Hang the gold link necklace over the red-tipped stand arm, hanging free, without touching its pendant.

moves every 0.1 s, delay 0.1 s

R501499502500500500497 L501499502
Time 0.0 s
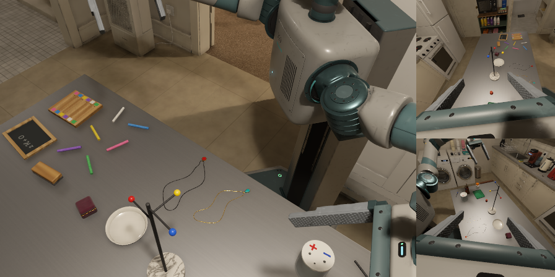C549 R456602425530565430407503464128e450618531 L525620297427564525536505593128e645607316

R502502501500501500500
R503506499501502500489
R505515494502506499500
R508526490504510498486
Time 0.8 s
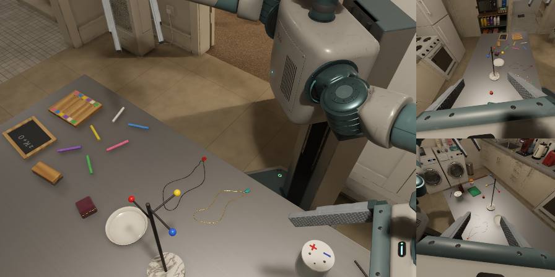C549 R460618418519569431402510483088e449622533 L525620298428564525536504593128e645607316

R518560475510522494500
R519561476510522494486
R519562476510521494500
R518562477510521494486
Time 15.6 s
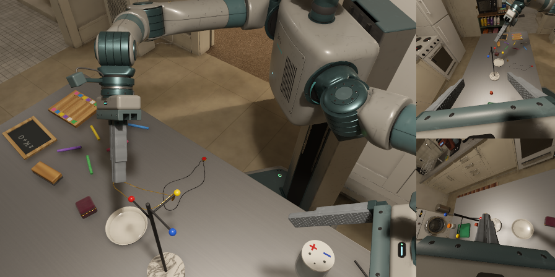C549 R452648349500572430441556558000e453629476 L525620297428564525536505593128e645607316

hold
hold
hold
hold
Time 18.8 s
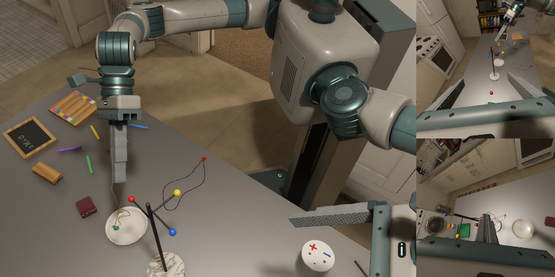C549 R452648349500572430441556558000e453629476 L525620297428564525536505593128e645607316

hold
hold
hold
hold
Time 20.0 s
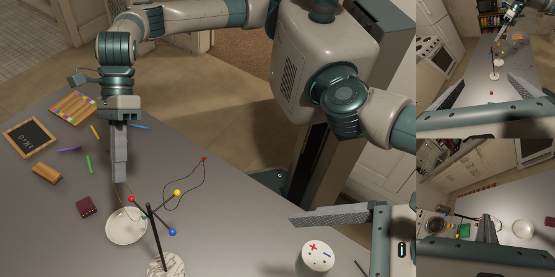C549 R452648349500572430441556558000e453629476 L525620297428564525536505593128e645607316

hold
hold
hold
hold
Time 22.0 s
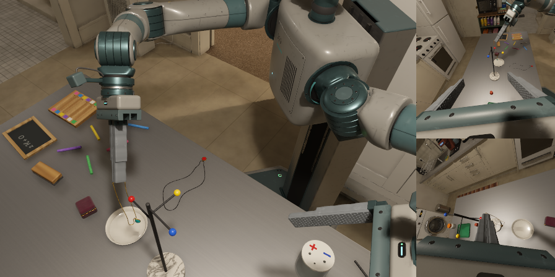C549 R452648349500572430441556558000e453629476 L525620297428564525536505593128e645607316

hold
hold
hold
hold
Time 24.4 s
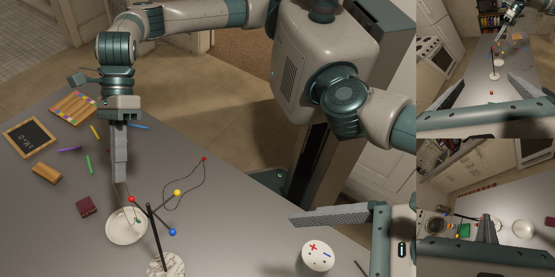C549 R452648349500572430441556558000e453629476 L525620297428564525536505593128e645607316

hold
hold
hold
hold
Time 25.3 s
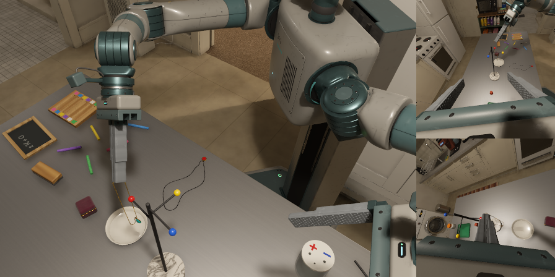C549 R452648349500572430441556558000e453629476 L525620297428564525536505593128e645607316

hold
R503499500500500499500
R505498498
R508498495
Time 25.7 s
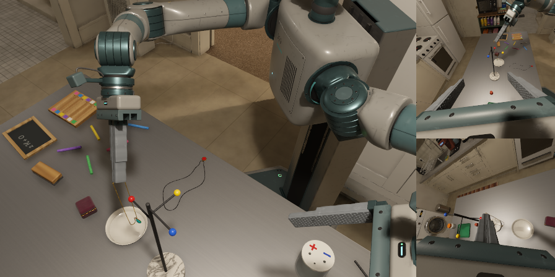C549 R453648349501572430442557558000e453629476 L525620297428564525536505593128e645607316

R511498492
R514499489
R517499486
R518499485
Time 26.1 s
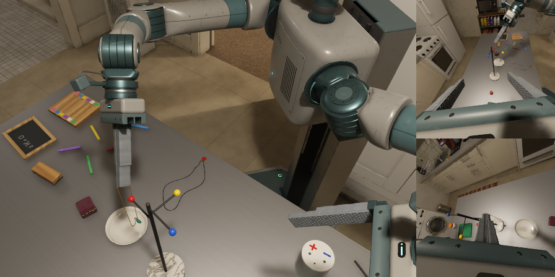C549 R456647346501572430442557558000e454628474 L525620297428564525536505593128e645607316

R518499485
R517500486
R514502488
R511504491
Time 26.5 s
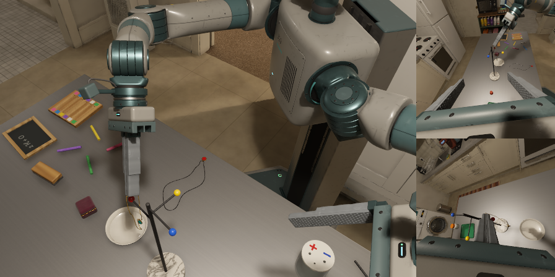C549 R461648341501572430442557558000e456627469 L525620297428564525536505593128e645607316

R509506494
R506507497
R504506499
hold
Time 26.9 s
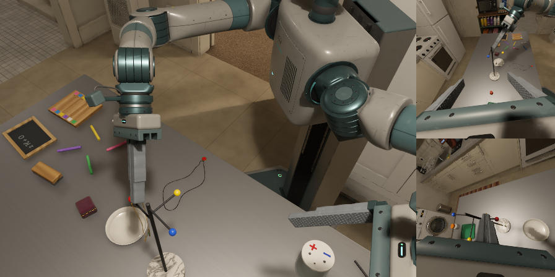C549 R463650338501572430442557558000e457628466 L525620297428564525536505593128e645607316

hold
hold
R501499502
hold
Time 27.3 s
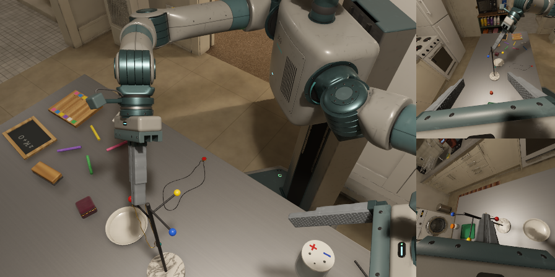C549 R463651338501572430442557558000e457629466 L525620297428564525536505593128e645607316

hold
hold
hold
hold
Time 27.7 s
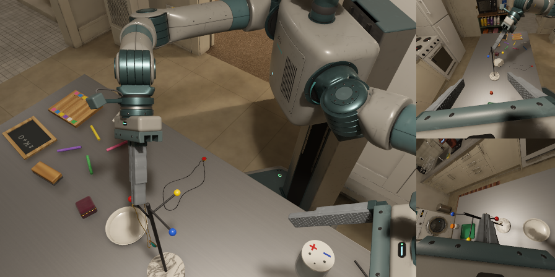C549 R463651338501572430442557558000e457629466 L525620297428564525536505593128e645607316

hold
hold
hold
hold
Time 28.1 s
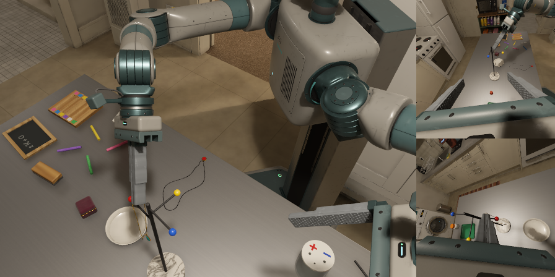C549 R463651338501572430442557558000e457629466 L525620297428564525536505593128e645607316

hold
hold
hold
hold
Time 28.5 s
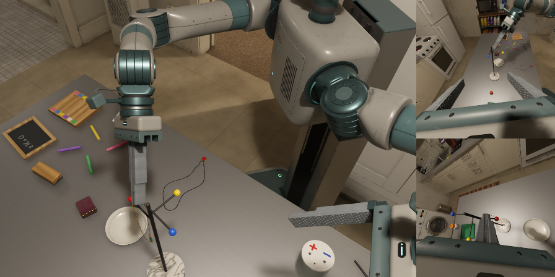C549 R463651338501572430442557558000e457629466 L525620297428564525536505593128e645607316

hold
hold
hold
hold
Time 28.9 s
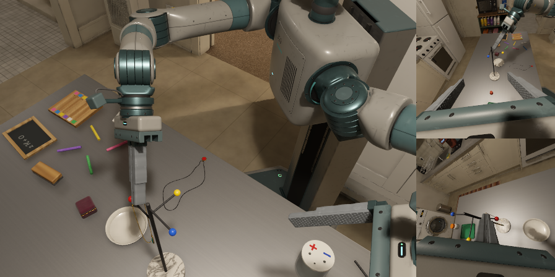C549 R463651338501572430442557558000e457629466 L525620297428564525536505593128e645607316

hold
hold
hold
hold
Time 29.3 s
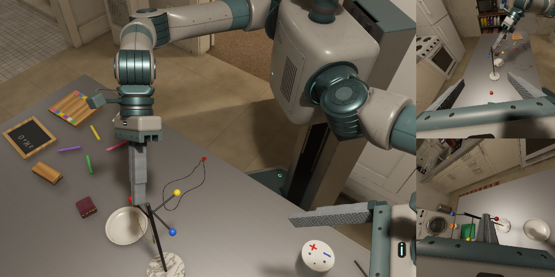C549 R463651338501572430442557558000e457629466 L525620297428564525536505593128e645607316

hold
hold
hold
hold
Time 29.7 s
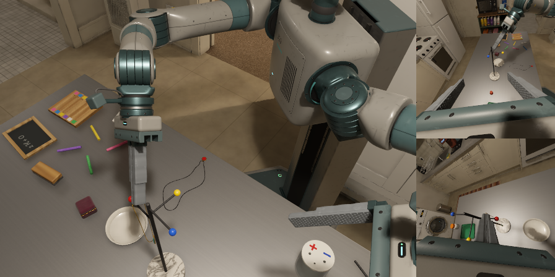C549 R463651338501572430442557558000e457629466 L525620297428564525536505593128e645607316

hold
hold
hold
hold
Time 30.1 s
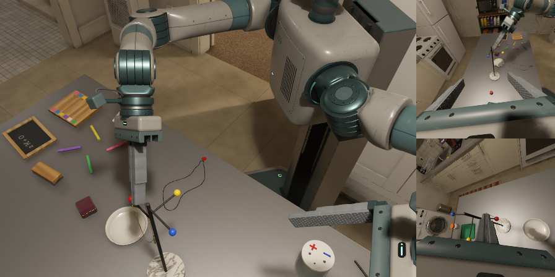C549 R463651338501572430442557558000e457629466 L525620297428564525536504593128e645607316

hold
R501499501500500500513
hold
hold
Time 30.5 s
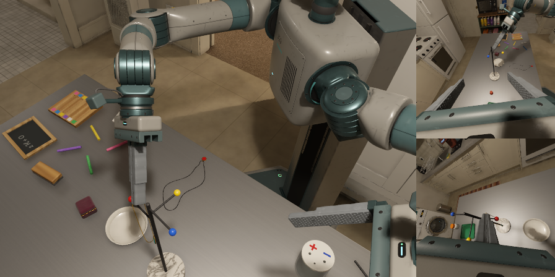C549 R463651338501572430442557558012e457629466 L525620297428564525536505593128e645607316

hold
R501497503
R501494505
R501487509
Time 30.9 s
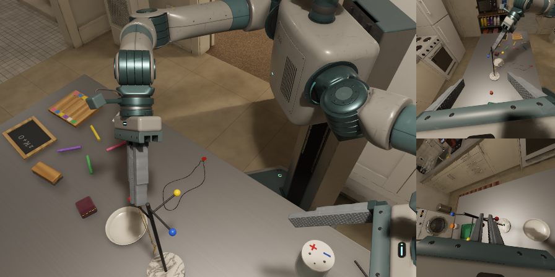C549 R463650339501572430442557558013e457629466 L525620297428564525536504593128e645607316

R500479514
R500470521500500500540
R500465528500500500540
R501463533500500500540
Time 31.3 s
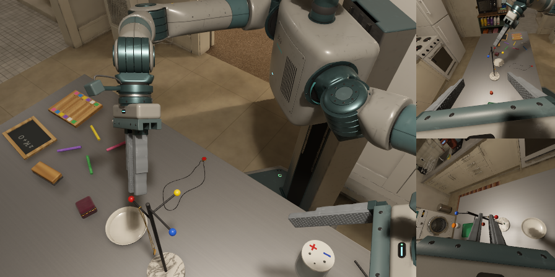C549 R463643344501572430442557558049e456624470 L525620297428564525536504593128e645607316

R500467532500500500540
R501473528500500500540
R500480520500500500540
R501487513
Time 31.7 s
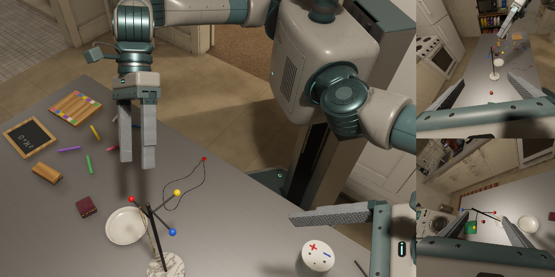C549 R463634353500572430442557558127e454620477 L525619298427564525536505593128e645607316

hold
hold
hold
hold
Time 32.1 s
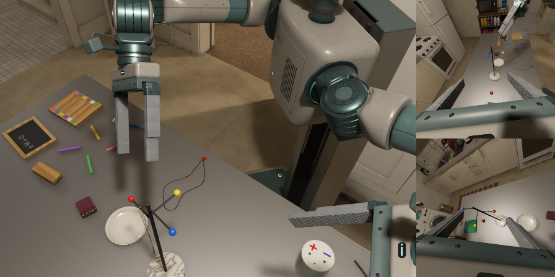C549 R463632354501572430442557558128e454619478 L525620297428564525536504593128e645607316

hold
hold
hold
hold
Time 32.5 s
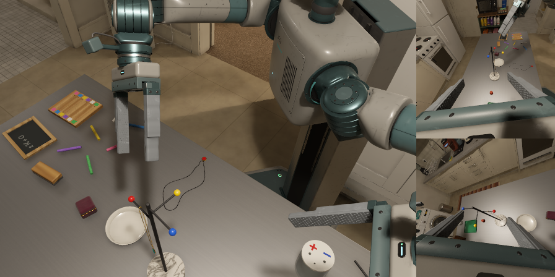C549 R463632354501572430442557558128e454619478 L525620297428564525536505593128e645607316

hold
hold
hold
hold
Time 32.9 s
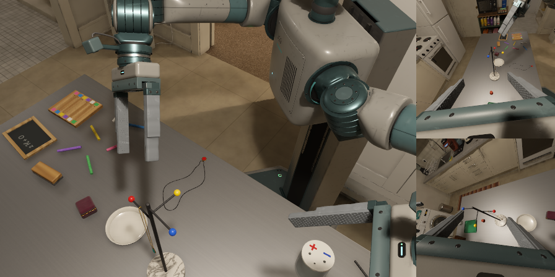C549 R463632354501572430442557558128e454619478 L525620297428564525536505593128e645607316

hold
hold
hold
hold
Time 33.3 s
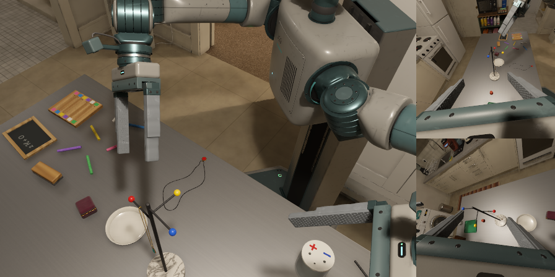C549 R463632354501572430442557558128e454619478 L525620297428564525536505593128e645607316

hold
hold
hold
hold
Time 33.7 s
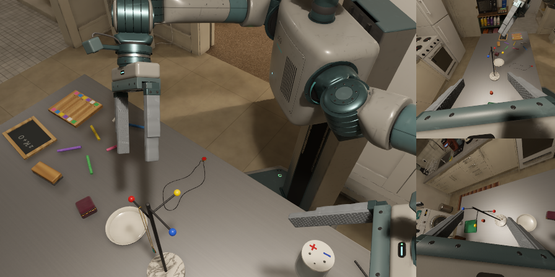C549 R463632354501572430442557558128e454619478 L525620297428564525536505593128e645607316

hold
hold
hold
hold
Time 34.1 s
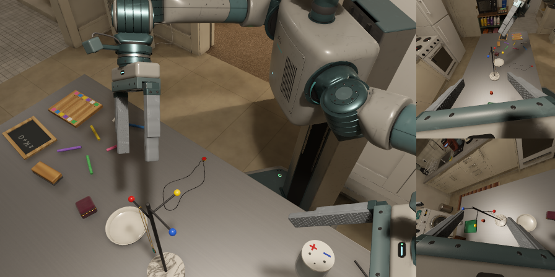C549 R463632354501572430442557558128e454619478 L525620297428564525536505593128e645607316

done
